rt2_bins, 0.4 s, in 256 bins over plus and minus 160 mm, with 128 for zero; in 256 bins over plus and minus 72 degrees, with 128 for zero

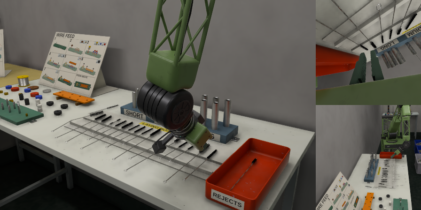R 639 -74 836, -10 -70 -70, 92 -33 21, 14. Base. Camera 401 610 1206, 45 -83 -33, -88 -47 -1

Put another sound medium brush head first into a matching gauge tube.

0 119 140 117 132 145 146 221 128 128 128
